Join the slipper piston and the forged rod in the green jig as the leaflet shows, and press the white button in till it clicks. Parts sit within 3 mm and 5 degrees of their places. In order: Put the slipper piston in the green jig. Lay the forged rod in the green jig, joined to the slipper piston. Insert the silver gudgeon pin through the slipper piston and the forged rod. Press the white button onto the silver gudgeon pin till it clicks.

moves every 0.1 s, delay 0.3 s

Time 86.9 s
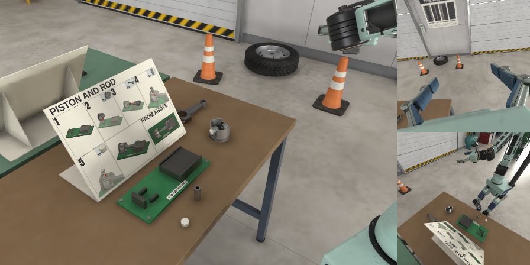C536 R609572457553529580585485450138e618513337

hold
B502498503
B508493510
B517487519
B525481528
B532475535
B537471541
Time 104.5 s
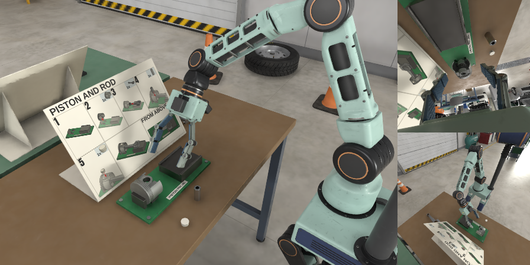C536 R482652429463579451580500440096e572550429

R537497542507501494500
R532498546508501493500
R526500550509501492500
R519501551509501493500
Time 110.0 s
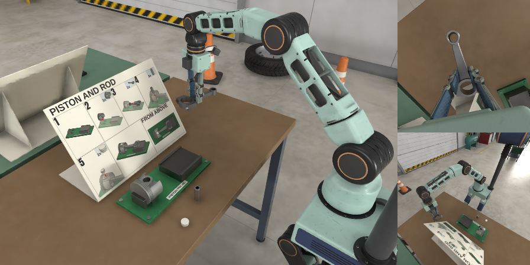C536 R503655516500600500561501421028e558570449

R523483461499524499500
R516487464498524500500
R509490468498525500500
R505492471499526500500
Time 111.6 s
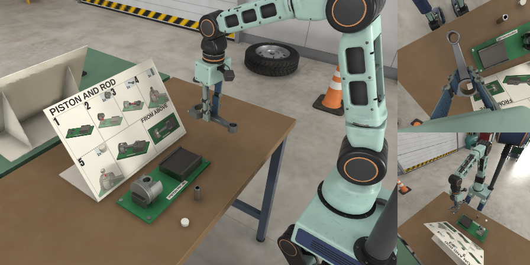C536 R512642464499600500423500437028e578544412

R483504484500525501500
R483503485500525501500e488503493
R483504484500525500500
R482505483500525500500
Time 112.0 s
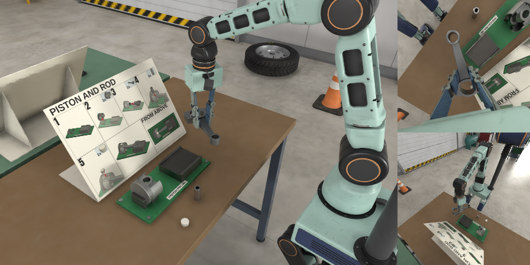C536 R504644457500600501405500470028e574545411

R483507484500526500500
R483508484500525501500
R482510484500525501500
R484513484500525500500
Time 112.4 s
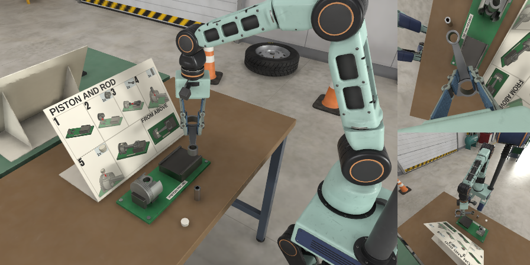C536 R498647451500600501400500503028e569547409

R485519485500523500500
R486523487500520500500
R492521493500512500500
R497517497500505501500
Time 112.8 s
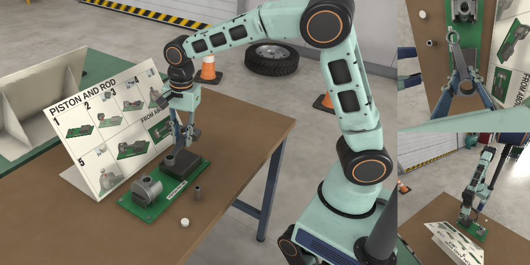C536 R489653443500600501411500545028e561550406

R500509499
hold
R500498500
hold
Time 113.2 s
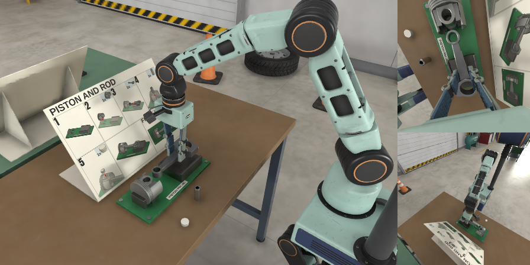C536 R486662441500600501419499558028e556553405

hold
R500506499500500499500
R498512497
R494510492
R492502487
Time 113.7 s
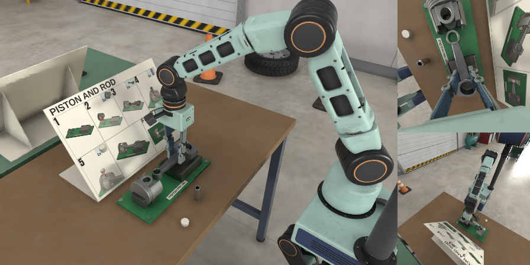C536 R486664440500600501419500558028e555553405

R490499484500500500500
R488498482
R486499479
R486500479
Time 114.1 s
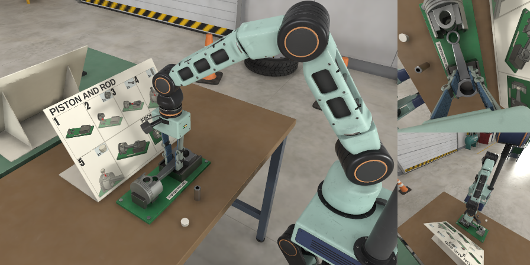C536 R484667438502600502419500559028e552555404

R489499482
hold
hold
hold
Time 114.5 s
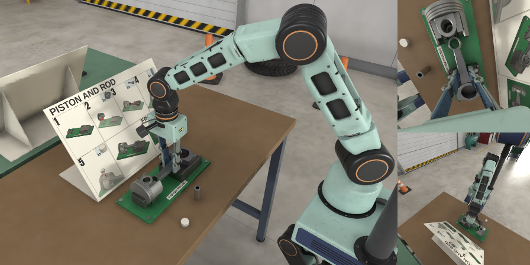C536 R482668435503600503419501559026e551556403

R496497493
R499497497497500503500
R502496501
R504496504
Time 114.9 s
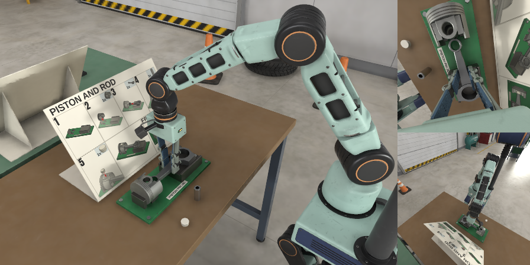C536 R481668435502600503419500559026e551556403

R505496506500500501500
R505497506
hold
hold
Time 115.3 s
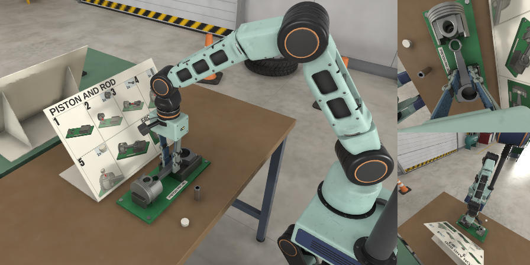C536 R483667436499600500419499559026e553554404

R500498500
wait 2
R499498498500500500500
R497498496499500500500
R497497495
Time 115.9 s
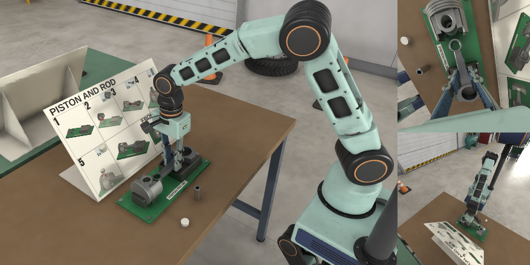C536 R483667437499600500419499559026e554554404

R497497495
R497498495500500500500
R497498495
R497498495
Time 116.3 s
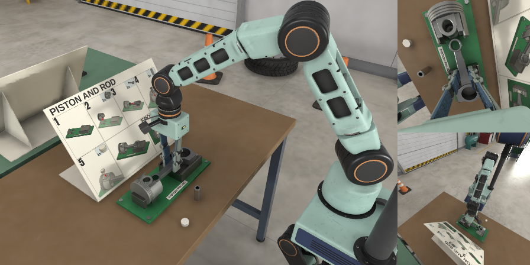C536 R482667435499600499419500559025e553555404

R497498495
R497498496
R497497496
R497497496
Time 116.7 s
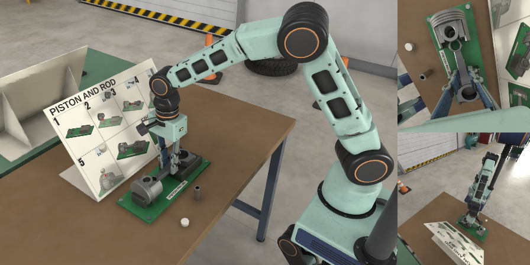C536 R480667433499600498419500559026e552555404

R497498495
R498499495500500500500
R498498495
R498498496
